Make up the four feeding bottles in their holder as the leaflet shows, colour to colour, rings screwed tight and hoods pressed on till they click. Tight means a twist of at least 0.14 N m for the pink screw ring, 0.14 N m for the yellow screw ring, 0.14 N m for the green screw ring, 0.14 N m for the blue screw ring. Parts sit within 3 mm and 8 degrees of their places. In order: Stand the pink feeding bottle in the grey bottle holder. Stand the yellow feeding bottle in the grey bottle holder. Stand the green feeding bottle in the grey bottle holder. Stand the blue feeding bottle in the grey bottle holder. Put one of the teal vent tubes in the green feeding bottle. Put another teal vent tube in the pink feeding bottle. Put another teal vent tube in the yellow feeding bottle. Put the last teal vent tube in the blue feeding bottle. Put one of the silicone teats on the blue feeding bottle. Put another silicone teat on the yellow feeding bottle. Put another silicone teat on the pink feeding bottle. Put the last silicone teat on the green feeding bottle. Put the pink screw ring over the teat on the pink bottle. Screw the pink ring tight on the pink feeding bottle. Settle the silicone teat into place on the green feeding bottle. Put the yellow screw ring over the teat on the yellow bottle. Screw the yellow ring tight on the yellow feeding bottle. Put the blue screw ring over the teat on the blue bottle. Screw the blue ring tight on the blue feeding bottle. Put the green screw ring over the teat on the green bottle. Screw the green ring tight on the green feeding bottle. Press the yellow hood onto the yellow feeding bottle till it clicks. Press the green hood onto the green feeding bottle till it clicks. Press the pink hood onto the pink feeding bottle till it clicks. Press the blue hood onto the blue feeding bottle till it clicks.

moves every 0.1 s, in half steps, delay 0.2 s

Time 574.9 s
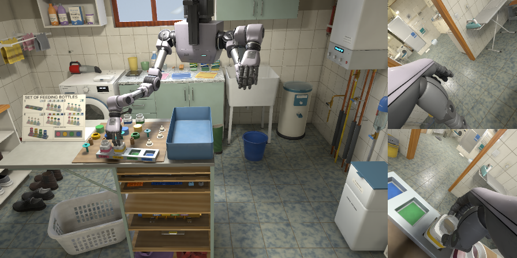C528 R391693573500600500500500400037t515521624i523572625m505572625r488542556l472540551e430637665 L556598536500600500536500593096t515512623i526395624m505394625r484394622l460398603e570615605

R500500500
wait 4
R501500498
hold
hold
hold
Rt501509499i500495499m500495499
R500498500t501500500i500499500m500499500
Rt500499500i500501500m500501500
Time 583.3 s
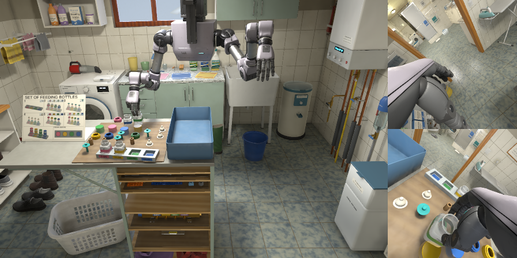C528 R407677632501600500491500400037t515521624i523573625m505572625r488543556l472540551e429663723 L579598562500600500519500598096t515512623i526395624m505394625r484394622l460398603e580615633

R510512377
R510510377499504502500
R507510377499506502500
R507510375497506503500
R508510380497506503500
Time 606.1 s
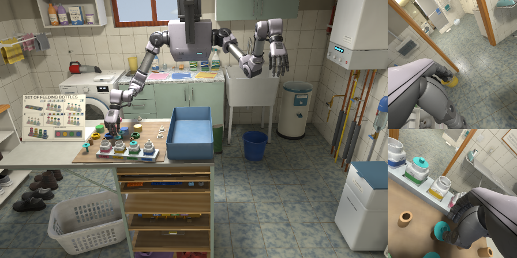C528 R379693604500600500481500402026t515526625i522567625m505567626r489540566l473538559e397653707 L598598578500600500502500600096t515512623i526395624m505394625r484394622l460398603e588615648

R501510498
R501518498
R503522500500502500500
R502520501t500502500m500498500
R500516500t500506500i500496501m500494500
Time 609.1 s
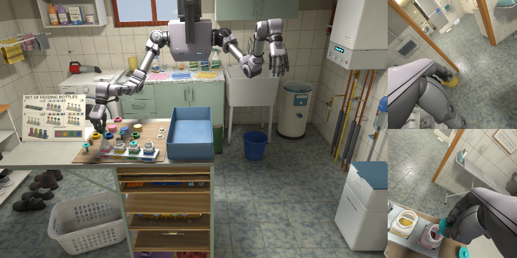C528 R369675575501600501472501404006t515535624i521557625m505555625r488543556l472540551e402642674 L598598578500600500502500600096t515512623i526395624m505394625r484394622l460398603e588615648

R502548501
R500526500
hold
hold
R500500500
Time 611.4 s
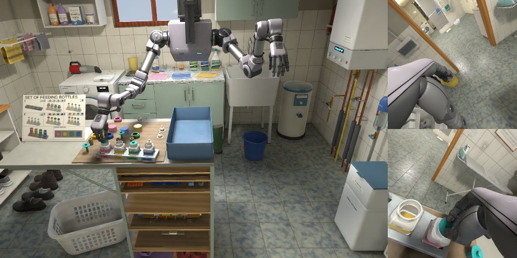C528 R369688576501600500472500404015t515530624i522561626m505560625r488542556l472540551e404644675 L598598578500600500502500600096t515512623i526395624m505394625r484394622l460398603e588615648

R496466502t500495500i500505500m500506500r500499505l501497505
R467472508500502500500t500496500m500506500r500499505l501498506
R433490517500506500500r500499505
R408510521500508500500r500499504l500500503
R400524525499508502500
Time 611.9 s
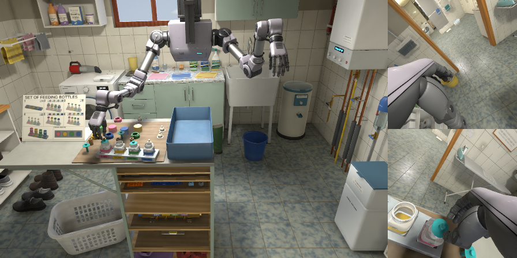C528 R363684578501600500470500405026t514526624i522567626m505567625r489541563l473537558e400642676 L598598578500600500502500600096t515512623i526395624m505394625r484394622l460398603e588615648

R403530525500508503500l500500501
R407532526500508503500
R435532515500506500500
R465532510
R489520501
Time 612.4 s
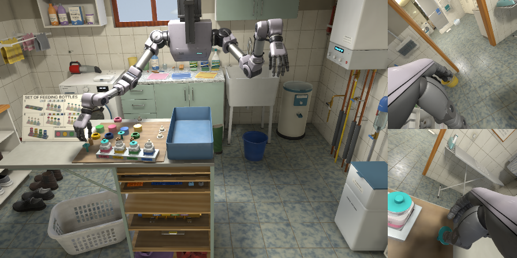C528 R339692584501600500464500407026t514526624i522567626m505567625r489540566l473537559e392634674 L598598578500600500502500600096t515512623i526395624m505394625r484394622l460398603e588615648

R496508502
hold
hold
hold
hold
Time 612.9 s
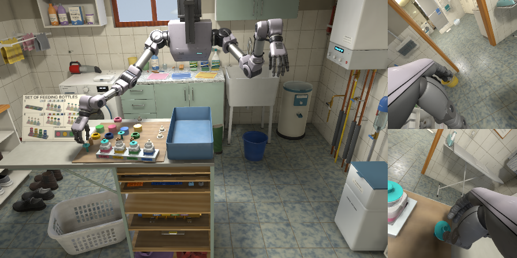C528 R338694584500600500464500407026t514526624i522567626m505567625r489540566l473537559e392633673 L598598578500600500502500600096t515512623i526395624m505394625r484394622l460398603e588615648

R501508498
R501518498
R500522497
R498520499t501502500i500497500m500498500
R500514500t501505500i499493500m500495500
R500508500t500505500m500495500
Rt500505500i499493499m500494500
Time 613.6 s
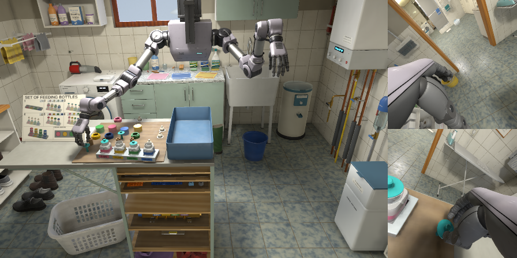C528 R338698584500600500464500407024t515527624i522566626m505566625r489540566l473537559e393632670 L598598578500600500502500600096t515512623i526395624m505394625r484394622l460398603e588615648

Rt500504500i499493499m500494500
Rt500504500i499494500m500494500
Rt500505500i500495500m500494500
Rt500500499i500501500m500494500
Rt500503499i500497499m500498499
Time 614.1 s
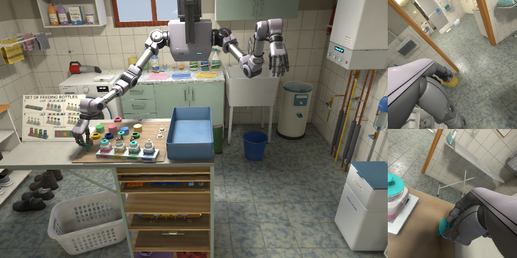C528 R338698584500600500464500407008t515533625i521556626m505557626r489540566l473537559e393632670 L598598578500600500502500600096t515512623i526395624m505394625r484394622l460398603e588615648

Rt501509498i500495499m500498498r500500499l500500499
Rt501512497i499494498m500498497r500500497l500500497
Rt501510497m500497498
Rm500495498r500500497
Ri499494498r500500497l500500498
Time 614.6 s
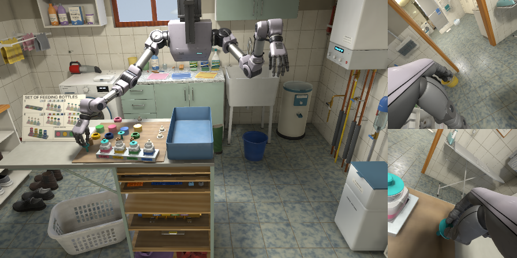C528 R338699584500600500464500407007t515534625i521555626m505556625r489540564l473538557e393632670 L598598578500600500502500600096t515512623i526395624m505394625r484394622l460398603e588615648

R499500502t501510497l500500498
Rr500500497l500500498
Rl500501498
Rr500501497l500501498
Rt501511497i499494498l500501498
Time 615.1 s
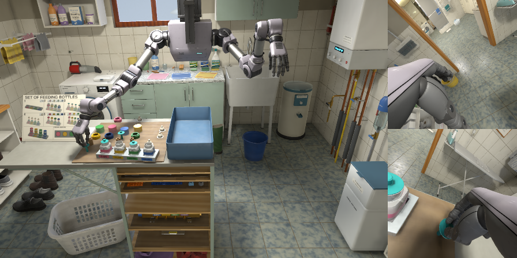C528 R338699584500600500464500407006t515534624i521555626m505556625r489540559l473538554e393632670 L598598578500600500502500600096t515512623i526395624m505394625r484394622l460398603e588615648

R500488500r500501498l500501498
R500468500i499493498m500495498r500501499
R504440498r500501499l500501499
R513412498t501512497r500502499l500501499
R532400493500498500500m500494497
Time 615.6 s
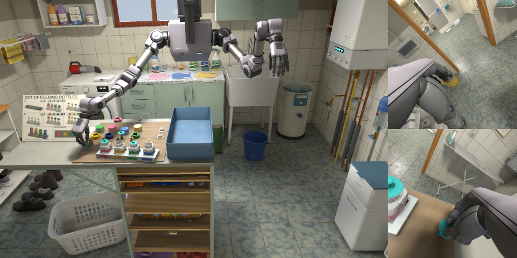C528 R338694584500600500464500407006t515534624i521555626m505556626r488542557l472539551e391633673 L598598578500600500502500600096t515512623i526395624m505394625r484394622l460398603e588615648

R560402485500494500500t502513496i499493497
R589430479500492500500
R610452473500490500500
R621474472501488498500
R623480471501488498500
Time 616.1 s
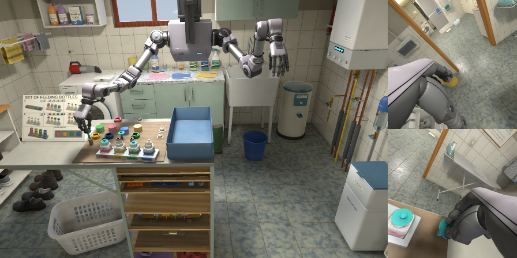C528 R352672581499600499467499405006t515534625i521555626m505556625r488543556l472540551e393638677 L598598578500600500502500600096t515512623i526395624m505394625r484394622l460398603e588615648

R620482471501488498500
R620482471501488498500
R604500473501490498500
R567536483500494500500
R536560491500496500500
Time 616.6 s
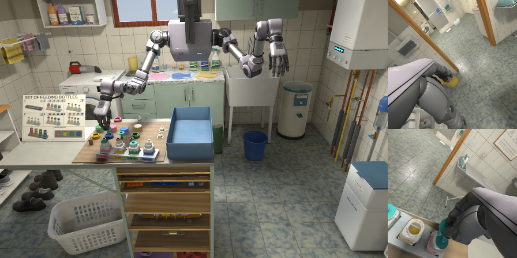C528 R384667573499600500478499403006t515534624i521555626m505556625r488543556l472540551e411644671 L598598578500600500502500600096t515512623i526395624m505394625r484394622l460398603e588615648

R514566499
R503560500
R497550500
R498536499
R500518500
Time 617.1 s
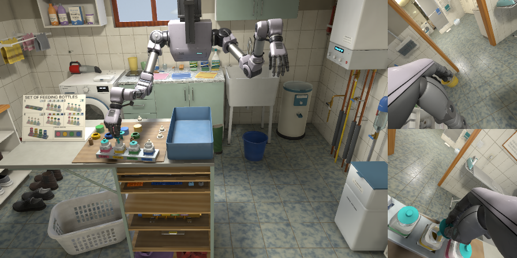C528 R391681572499600500480500402006t515534624i521555626m505556625r488543556l472540551e417647672 L598598578500600500502500600096t515512623i526395624m505394625r484394622l460398603e588615648

hold
hold
hold
R503506503
R506512505500498497500
R505516504
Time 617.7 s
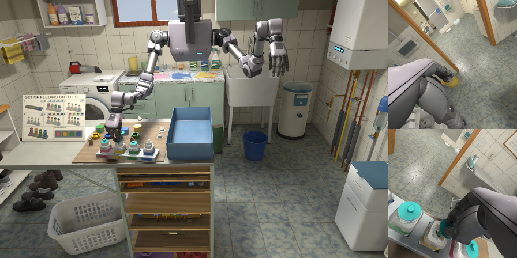C528 R391685572499600500480500402006t515534624i521555626m505556625r488543556l472540551e417648673 L598598578500600500502500600096t515512623i526395624m505394625r484394622l460398603e588615648

R502516501
hold
hold
hold
R500502500t501509497i500494498m500496498
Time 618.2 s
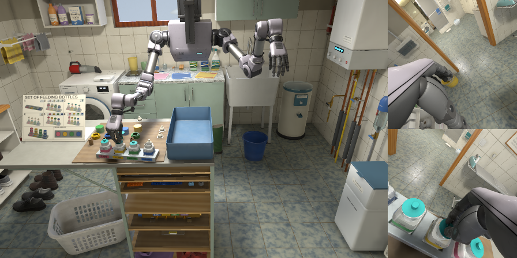C528 R392688572501600500481500402006t515534624i521555626m505556625r488543556l472540551e417648674 L598598578500600500502500600096t515512623i526395624m505394625r484394622l460398603e588615648

Rt500503499i500498499m500499499
R500502500t500499500i500501500m500501500
hold
Ri500501500m500501500
Rt500499500i500501500m500501500
